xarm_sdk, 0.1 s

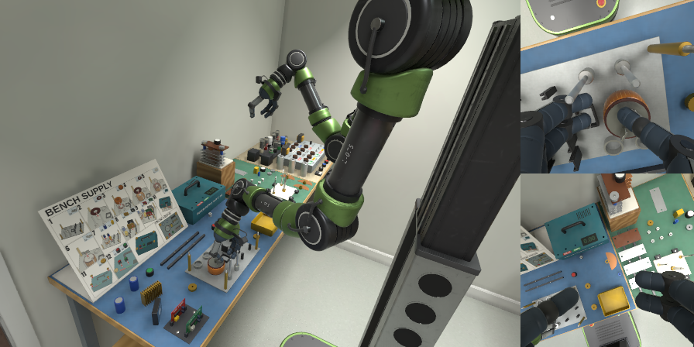R 532 -270 1244, 37 -4 -93, -27 -96 -6, 52, tips 0 -36 132, 12 34 133, -12 34 133. L 435 89 863, 0 0 -100, 35 94 0, 26, tips 0 19 144, 12 -24 146, -12 -24 147. Base. Camera 67 709 1556, 36 -81 -46, -89 -44 9
right.set_servo_cartesian([531.9, -269.6, 1244.1, -176.1, -21.8, -17.1])
right.set_gripper_position(352)
right.move_thumb(0.0, -35.6, 132.0)
right.move_index(11.5, 33.9, 133.5)
right.move_middle(-11.5, 33.7, 133.4)
left.set_servo_cartesian([435.3, 88.6, 863.0, 179.9, 0.1, 159.7])
left.set_gripper_position(174)
left.move_thumb(0.0, 19.1, 143.7)
left.move_index(11.5, -23.8, 146.2)
left.move_middle(-11.5, -23.8, 146.5)
base.move(0.0, 0.0, 0.0)

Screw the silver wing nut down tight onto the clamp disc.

right.set_servo_cartesian([531.9, -269.7, 1244.1, -176.1, -21.8, -17.1])
right.set_gripper_position(356)
right.move_thumb(0.0, -35.8, 131.8)
right.move_index(11.5, 34.6, 133.8)
right.move_middle(-11.5, 34.4, 133.7)
left.set_servo_cartesian([448.0, 99.8, 862.5, 179.9, 0.0, 159.8])
left.set_gripper_position(216)
left.move_thumb(0.0, 25.7, 145.7)
left.move_index(11.5, -23.4, 146.1)
left.move_middle(-11.5, -23.7, 146.4)
base.move(0.1, -0.1, 0.0)
